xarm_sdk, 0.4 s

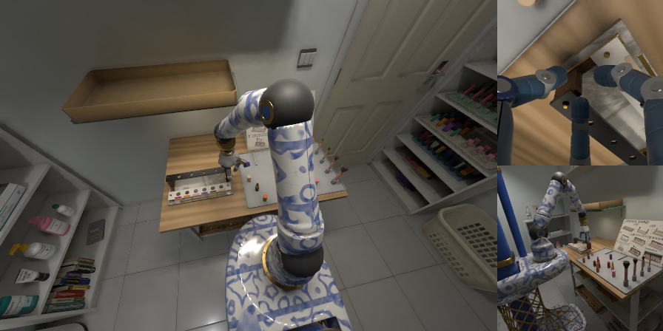R 468 132 116, 1 0 -100, -33 94 -1, 28, tips 0 -22 146, 20 11 146, -19 11 146. Base. Head -11 54. Camera 12 137 770, 58 -12 -80, -20 -98 0
arm.set_servo_cartesian([467.6, 131.7, 116.4, -179.5, 0.6, -160.5])
arm.set_gripper_position(168)
arm.move_thumb(0.0, -21.7, 145.9)
arm.move_index(19.6, 11.3, 145.9)
arm.move_middle(-18.8, 11.0, 145.8)
base.move(0.0, 0.0, 0.0)
head.move(-11.4, 53.5)

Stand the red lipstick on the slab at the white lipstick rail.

arm.set_servo_cartesian([438.6, 40.0, 116.5, -179.6, 0.3, -167.1])
arm.set_gripper_position(185)
arm.move_thumb(0.0, -23.7, 146.9)
arm.move_index(20.6, 11.3, 146.9)
arm.move_middle(-19.8, 12.0, 146.8)
base.move(0.0, 0.1, 0.0)
head.move(-11.3, 53.5)
